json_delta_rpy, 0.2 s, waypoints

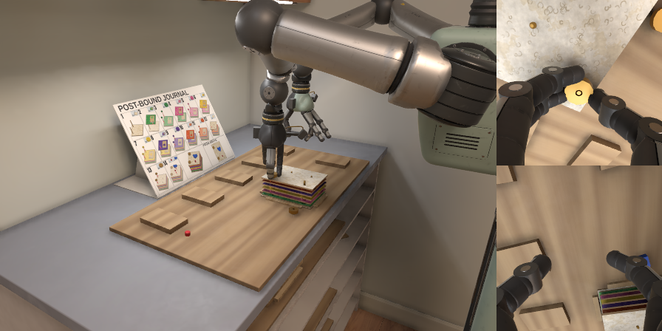R 537 -216 992, 0 0 -100, -99 13 0, 52, tips 0 -36 145, 23 103 129, 0 34 147, -23 103 129. L 505 42 951, 0 0 -100, -40 92 0, 17, tips 0 17 143, 23 -5 145, 0 -17 146, -23 -84 142. Base. Camera 49 948 1373, 47 -80 -37, -86 -51 1

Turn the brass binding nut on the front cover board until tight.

{"right": {"position": {"x": -0.2, "y": 0.0, "z": 0.1}, "grip": 0.41, "thumb": {"thumb_x": 0.0, "thumb_y": -0.1, "thumb_z": 0.2}, "index": {"index_x": 0.0, "index_y": -0.1, "index_z": 0.1}, "middle": {"middle_x": 0.0, "middle_y": -0.1, "middle_z": 0.1}, "ring": {"ring_x": 0.0, "ring_y": 0.0, "ring_z": 0.2}}, "left": {"position": {"x": 0.0, "y": -1.5, "z": 0.2}, "rotation": {"roll": 0.0, "pitch": 0.1, "yaw": -11.0}, "grip": 0.02, "thumb": {"thumb_x": 0.0, "thumb_y": -27.5, "thumb_z": -14.9}, "index": {"index_x": 0.0, "index_y": 20.5, "index_z": -11.8}, "middle": {"middle_x": 0.0, "middle_y": 26.0, "middle_z": -12.0}, "ring": {"ring_x": 0.0, "ring_y": 3.0, "ring_z": 1.0}}, "base": {"forward": -0.1, "left": 0.0, "turn_left": 0.0}}
